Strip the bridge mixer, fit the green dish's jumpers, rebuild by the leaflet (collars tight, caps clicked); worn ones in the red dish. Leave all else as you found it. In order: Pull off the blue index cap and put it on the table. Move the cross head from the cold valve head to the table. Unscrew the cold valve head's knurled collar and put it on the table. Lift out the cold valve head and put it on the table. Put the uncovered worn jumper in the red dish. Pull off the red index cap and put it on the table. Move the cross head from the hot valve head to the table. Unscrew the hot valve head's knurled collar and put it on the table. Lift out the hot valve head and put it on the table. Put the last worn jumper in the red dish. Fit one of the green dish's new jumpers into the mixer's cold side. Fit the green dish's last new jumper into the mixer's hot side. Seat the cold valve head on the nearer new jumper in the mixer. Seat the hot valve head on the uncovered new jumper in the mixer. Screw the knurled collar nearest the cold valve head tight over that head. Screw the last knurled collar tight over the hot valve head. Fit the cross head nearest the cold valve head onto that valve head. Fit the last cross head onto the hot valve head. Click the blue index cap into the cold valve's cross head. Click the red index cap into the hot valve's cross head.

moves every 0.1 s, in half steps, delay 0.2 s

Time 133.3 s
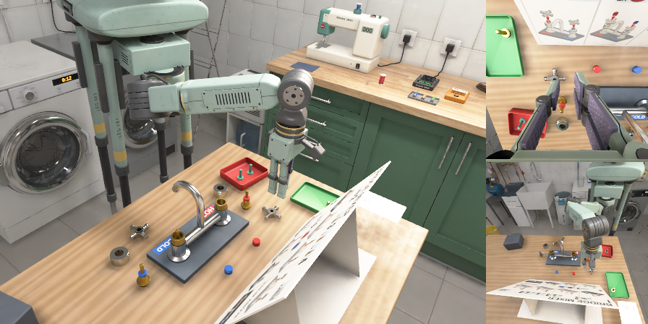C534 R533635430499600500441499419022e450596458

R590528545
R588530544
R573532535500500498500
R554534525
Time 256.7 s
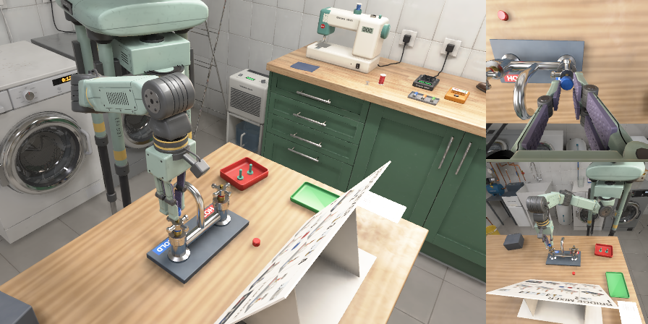C534 R472628400500600500441500419019e413596463

R500502500
R502506500
R500510500
R500512500
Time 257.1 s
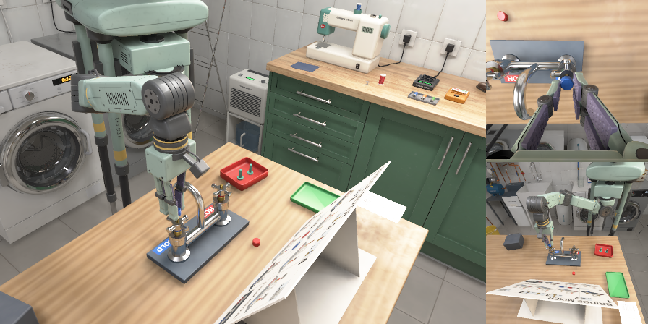C534 R472628400500600500440500420018e413596463

R500512500
R500510500
R500510500
R500510500
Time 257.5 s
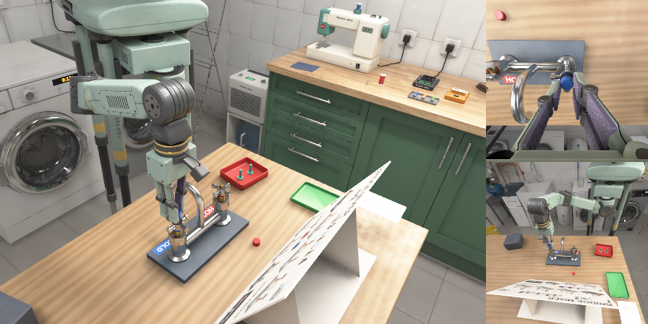C534 R472630400500600500440500420018e412597462

R500512500
R500512500
R500512500
R500514500
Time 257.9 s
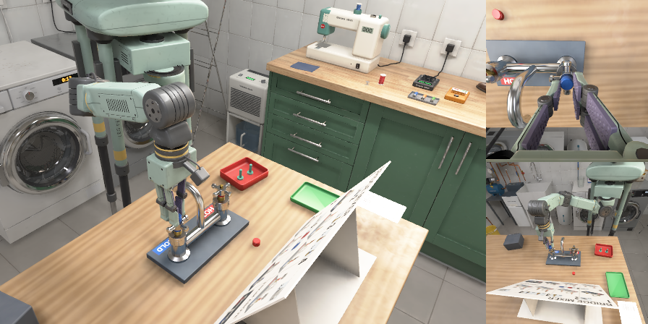C534 R472632400500600500440500420018e412598462

R500514500
hold
hold
R500506500502500501511
R500500500
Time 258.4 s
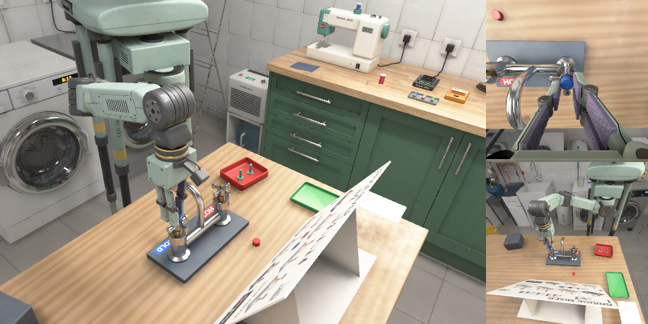C534 R472633400500600499440500420018e411598462

R500496500
hold
hold
hold
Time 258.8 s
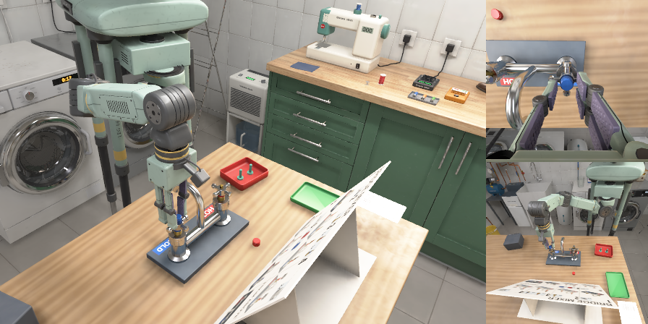C534 R472633400500600500440500420029e412598462

hold
hold
R500484500
R505468503500500500503
R525458508
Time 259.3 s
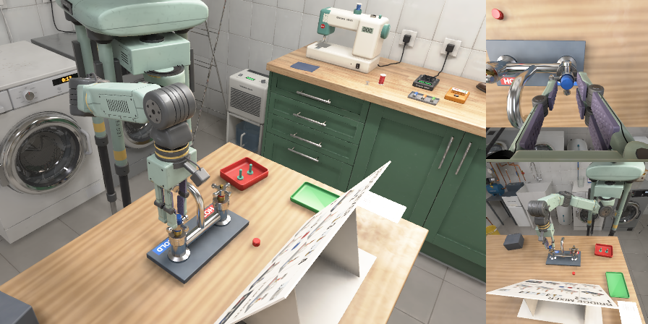C534 R472632400500600500440500420029e412598462

R550458516
R572472523
R583494526
R581528525
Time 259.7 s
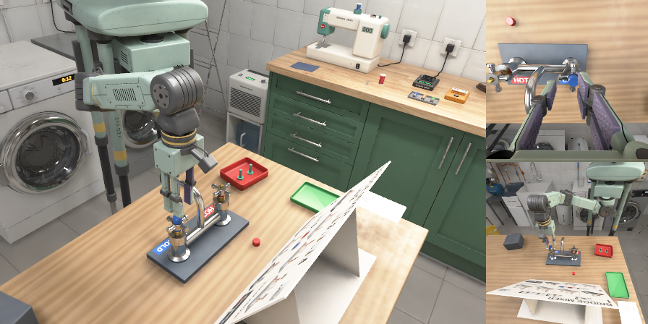C534 R477625402500600500440500420032e417594462

R574558522
R569576521
R568580522
R566578522
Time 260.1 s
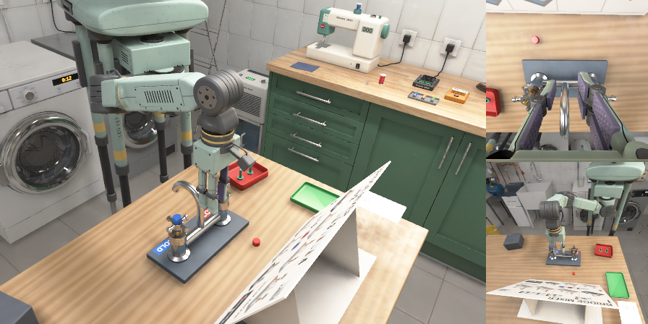C534 R494629407499600500440500420032e426595459

R563576521
R556568517
R545554513500500498500
R530536511
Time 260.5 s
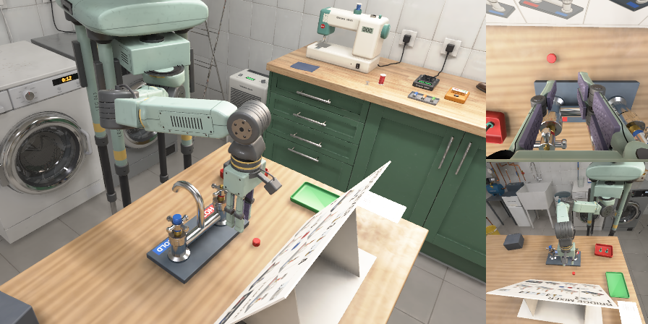C534 R509647412499600500440500420032e432603455

R518522508
R509508502
hold
R500500500
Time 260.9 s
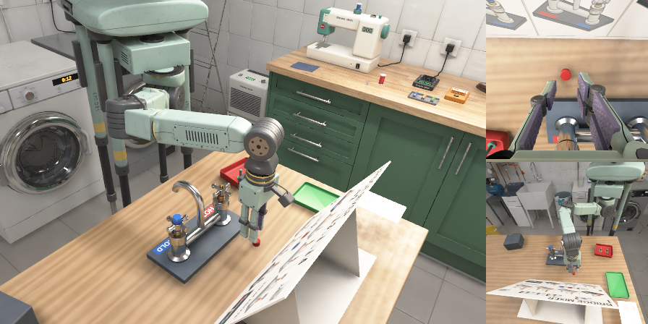C534 R516656415500600500440500420032e436607454

hold
R500502500
R500510500
R500522500
R500528500
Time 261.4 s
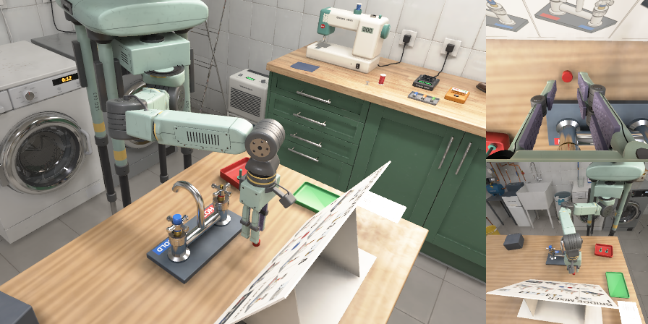C534 R517656415500600500440500420032e436607454

R500526498
R500520500500498500500
R500512500
R500506500
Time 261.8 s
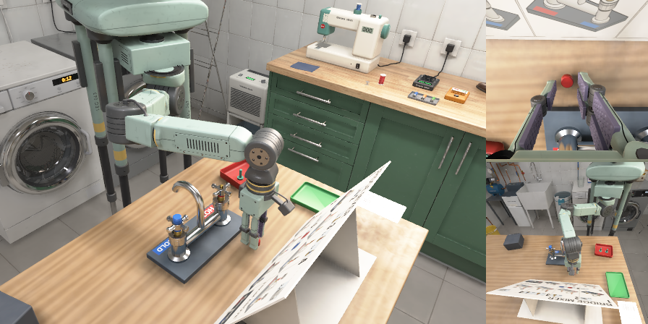C534 R516662415500600500440500420032e435609453

hold
R500500500500500500483
hold
hold
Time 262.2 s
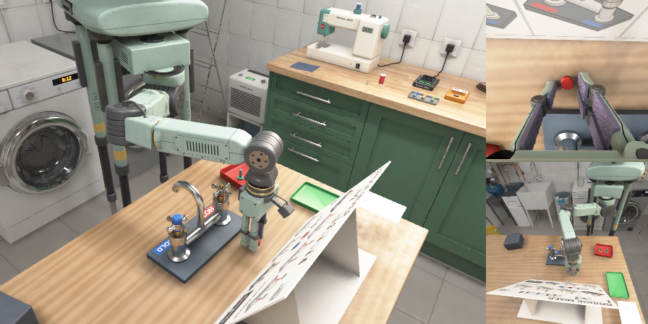C534 R516663415500600500441500419032e435610453

hold
hold
hold
hold
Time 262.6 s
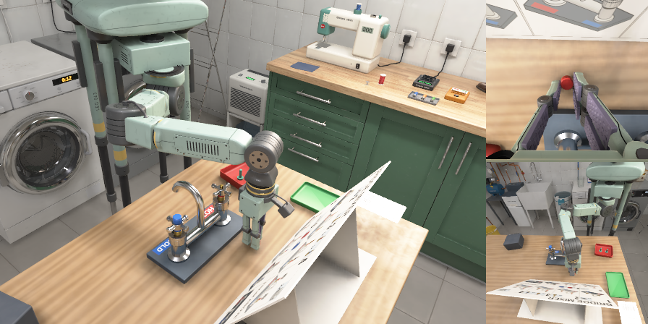C534 R516663415500600500441500419019e435610453

hold
R498486500
R497470503
R490446509
R481426513
R474416519e483466513
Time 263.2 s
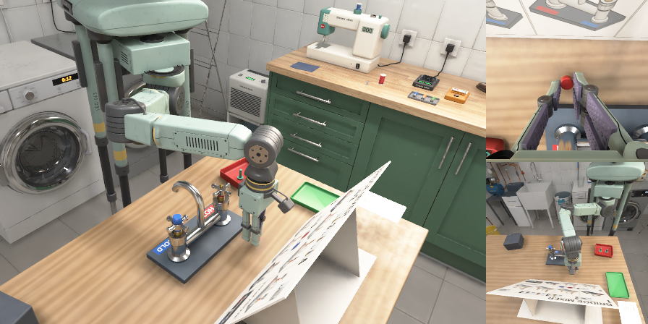C534 R516658415500600500441500419018e435609453

R471412522
R469416522
R465418523
R457438532
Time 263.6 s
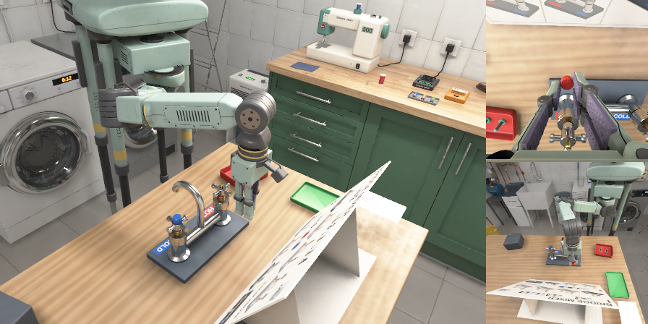C534 R510640419500600500441500419019e431601456

R448460538
R445480537
R451494533
R467502523
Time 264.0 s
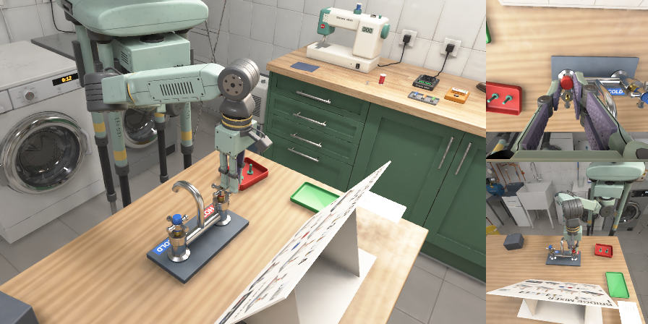C534 R500628426500600499441500419019e423594461

R481502513
R491502506
hold
hold
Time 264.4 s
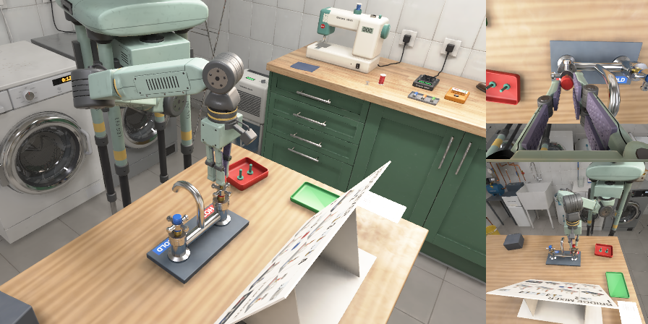C534 R494628431500600500441500419019e414594464

hold
R500502500500502500492
hold
R500504500500500500500
R500508500500500500504
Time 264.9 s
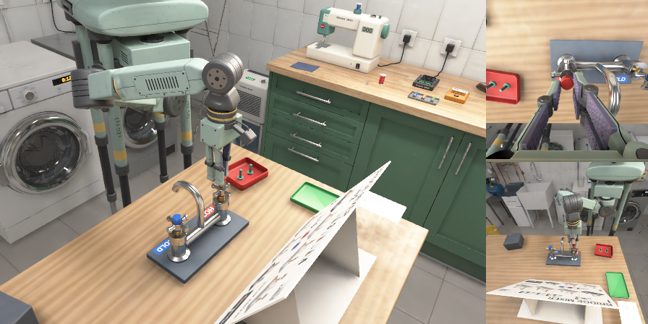C534 R494628431500600500441500420018e414594464

R500512500
R500512500
R500510500
R500510498
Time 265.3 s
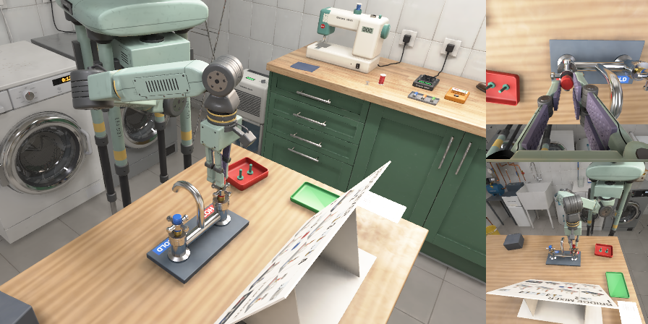C534 R494629431500600500440500420018e413594463

R500510498
R500510500
R500510502
R500510500
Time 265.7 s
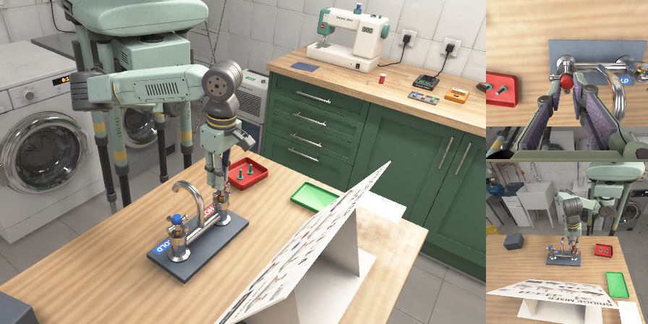C534 R493632430500600500440500420018e413595463

R500514500
R500514500
R500514500
hold
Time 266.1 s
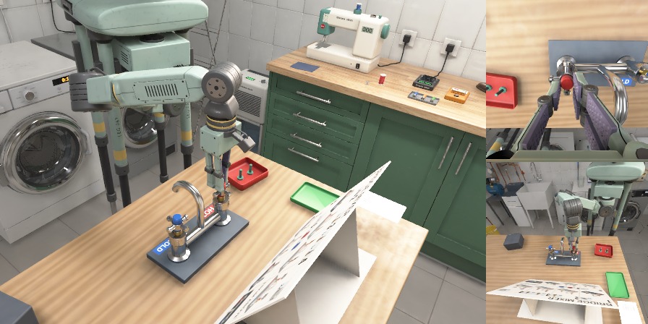C534 R494633430500600500440500420018e413596463

hold
R500506500502500501511
R500500500
hold
R500496502
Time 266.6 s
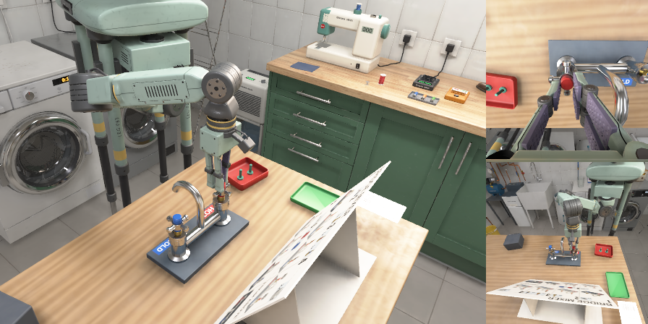C534 R494633430500600500440500420020e413596463

hold
hold
hold
hold
R500486500
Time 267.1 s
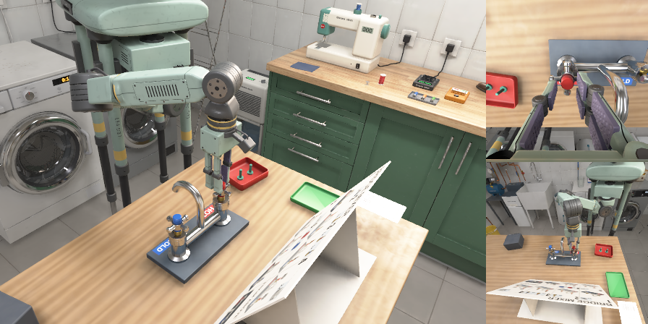C534 R494633431500600501440500420030e413596463

R498468500500500500540
R494444501500500500540
R488430503500500500540
R466430511500500500540
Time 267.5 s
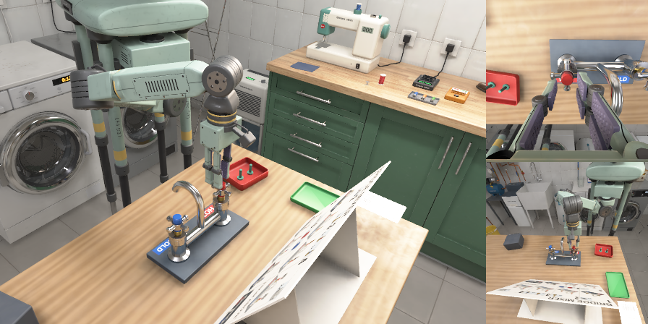C534 R493628431500600501440500420032e413594463

R443444519500500500540
R435454521500500500540
R442464517500500500540
R462478512500500502540
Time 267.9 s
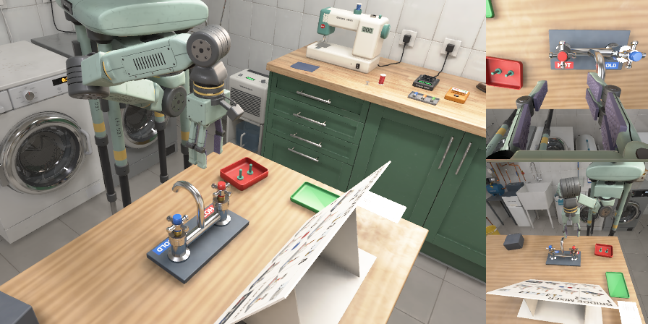C534 R484614433500600500440500420064e410588468

R475486508500500502540
R491494504500500500534
hold
hold
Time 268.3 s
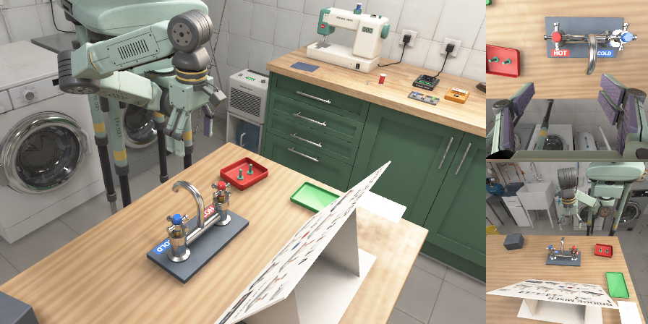C534 R477609436500600500440500420099e404587472

hold
hold
hold
hold
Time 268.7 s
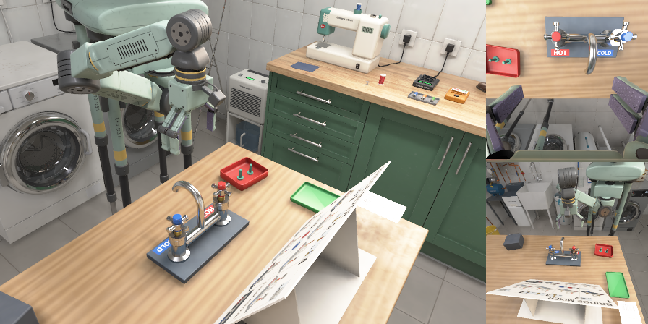C534 R477609436500600500440500420120e404587472

hold
hold
hold
hold
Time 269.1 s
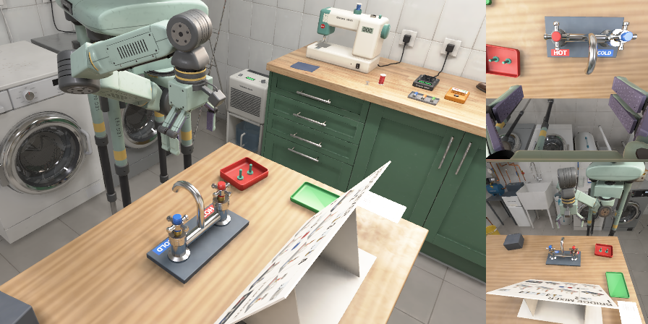C534 R477609436500600500440500420120e404587472

hold
hold
hold
hold
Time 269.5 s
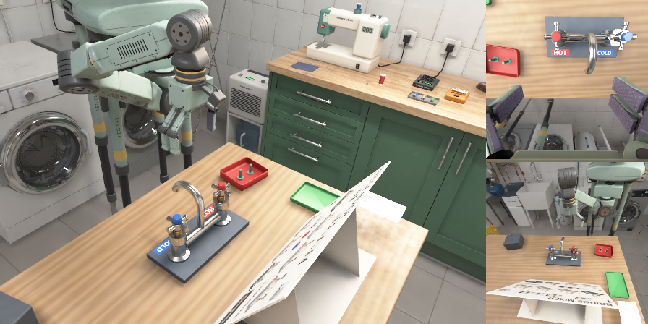C534 R477609436500600500440500420120e404587472

done
